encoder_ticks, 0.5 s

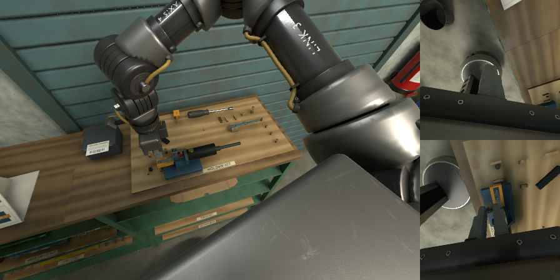R joints 117 4 -118 110 -56 16 118, 452 -46 153, 0 1 -100, 97 -22 0, 13. L joints 125 52 -121 125 -76 16 17, 430 358 192, 0 0 -100, 63 -78 0, 0. Torso joints 753. Base. Head -30 52. Camera 116 -37 592, 53 -31 -79, -50 -87 0
3381,2093,704,3305,1409,2235,3387,13,3471,2645,668,3466,1182,2225,2243,0,753,0,0,2048,1707,2638

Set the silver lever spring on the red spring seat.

3393,2208,663,3380,1406,2207,3326,0,3471,2646,668,3465,1182,2225,2241,0,753,0,0,2048,1708,2638
